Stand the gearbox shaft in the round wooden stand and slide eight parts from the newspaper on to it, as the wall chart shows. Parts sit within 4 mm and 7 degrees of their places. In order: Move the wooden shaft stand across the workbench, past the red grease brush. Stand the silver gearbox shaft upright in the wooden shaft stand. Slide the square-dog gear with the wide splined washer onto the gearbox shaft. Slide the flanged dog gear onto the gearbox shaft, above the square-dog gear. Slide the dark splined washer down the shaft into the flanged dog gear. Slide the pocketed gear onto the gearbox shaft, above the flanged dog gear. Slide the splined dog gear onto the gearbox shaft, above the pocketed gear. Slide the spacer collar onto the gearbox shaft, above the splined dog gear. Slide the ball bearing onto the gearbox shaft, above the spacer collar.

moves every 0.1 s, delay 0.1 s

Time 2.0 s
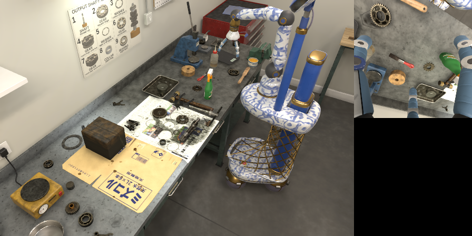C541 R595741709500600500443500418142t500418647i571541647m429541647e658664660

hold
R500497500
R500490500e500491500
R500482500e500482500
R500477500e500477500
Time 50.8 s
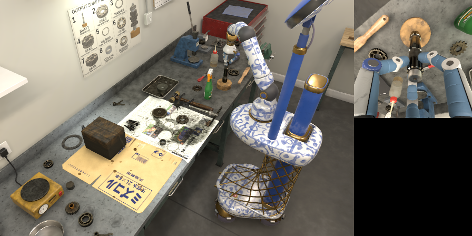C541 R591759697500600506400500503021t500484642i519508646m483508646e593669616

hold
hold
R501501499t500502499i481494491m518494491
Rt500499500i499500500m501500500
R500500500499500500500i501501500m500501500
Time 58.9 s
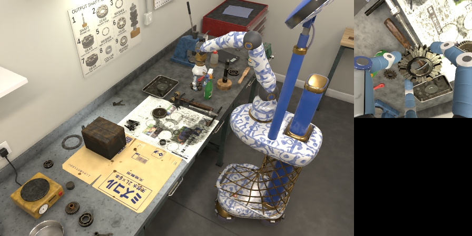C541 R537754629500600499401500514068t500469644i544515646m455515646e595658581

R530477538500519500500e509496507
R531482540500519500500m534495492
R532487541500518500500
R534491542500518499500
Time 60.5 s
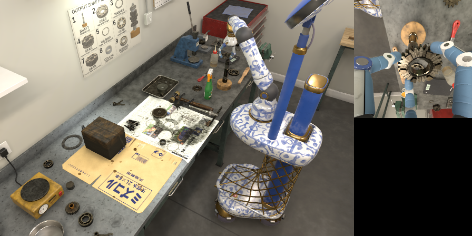C541 R592744697500600499460501592068t500469643i545515646m455515646e590671617

R511498513501505500500i465495491
R505498505501502500500
R500498501501501500500
hold
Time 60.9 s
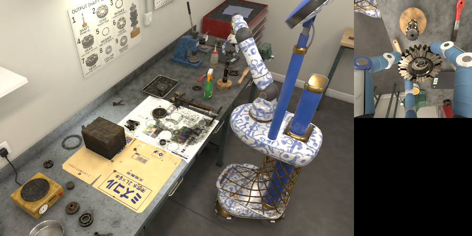C541 R598744704500600499469501595068t500469643i544515646m455516646e592674623

Rm535494491
hold
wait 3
R500499499
hold
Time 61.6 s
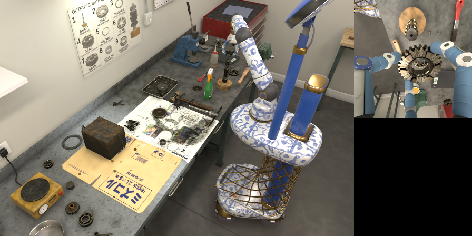C541 R597744704500600500470500595068t500469643i544515646m455516646e592674623

hold
hold
R495499488i465495491e494495488
R490500476
R487502471
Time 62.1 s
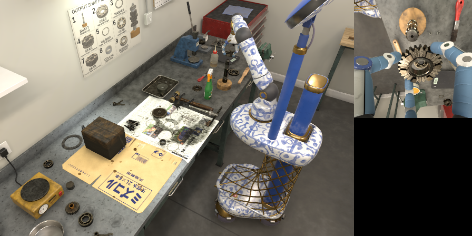C541 R597745702500600500470500595068t500469643i544515646m455516646e591674621

R488506474
R493515484
R497523493
R499530499
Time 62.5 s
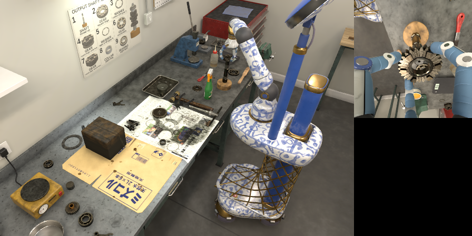C541 R592750692500600500470500595068t500469643i544515646m455516646e588670613

R500534500
R500533500
R500530500i474492494m526491494
R501520499t500501500i491499499m509498499e493507504
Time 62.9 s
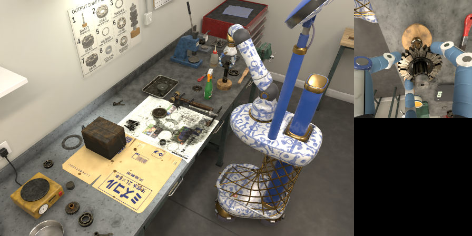C541 R592762692500600500470500595068t500469643i544515646m455516646e586673615

R500510499i499500500m501500500
R500505498t500501500i499500500
R500504498501500500500m502500500
R501505498505500502500t500495501i497502500m503502500
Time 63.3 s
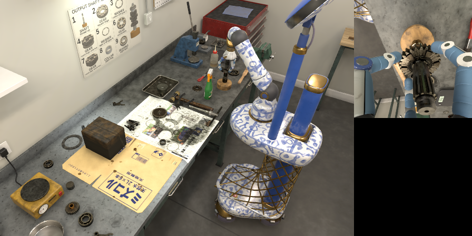C541 R592769692500600500470500595068t500470643i545515646m455515646e584675617

R501505499511500504500t500492502i495504500m505504500
R501505498515500505500t500492502i494504500m506504500
R500506498518500506500t500494502i494502501m506502501
R500507498519500506500i496501500
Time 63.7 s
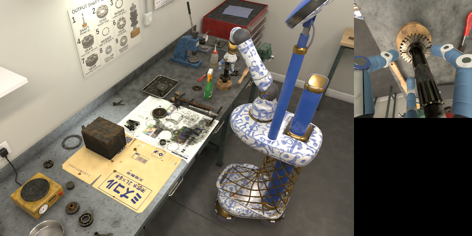C541 R592771691495599513470486594068t500463645i540519646m460519646e587670612

R500508498518500506500i498501500m503501500
R500512499515500505500i499501500
R501518500511501504500
R501525500506501502500
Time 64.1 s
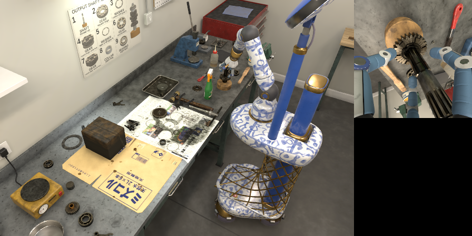C541 R591775691487592537472461587066t500459646i536520646m464520646e596663607

R501529500
R500525500501500500500
R500517500
R500511499
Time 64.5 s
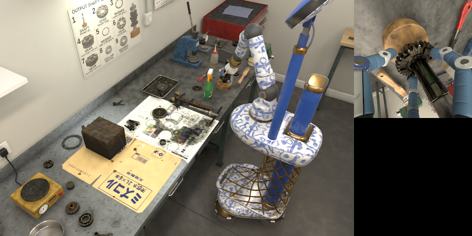C541 R592786692487589543473455585068t500459646i536522646m465522646e602664615

Ri498495500
Ri498494501m500495502
Ri498493501m500494502
R500507500t500495500i502494501m497495502
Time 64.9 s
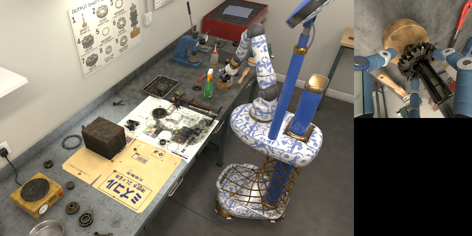C541 R592786691486589544473454585070t500459646i537526646m464526646e605664617

R500500499t500492500i506496501m492497502
R501491496t500493500i507496501m491497501
R505479484i507498500m494498500
R509469473i502502499m499501499
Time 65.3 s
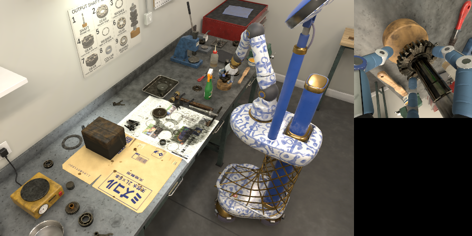C541 R592784690486589543473455585080t500452647i542521647m457523648e604662611

R507462472497502500500i500503499m501502499
R503458478495505500500i499503500
R496456492492509500500e489495463
R491454506489513500500
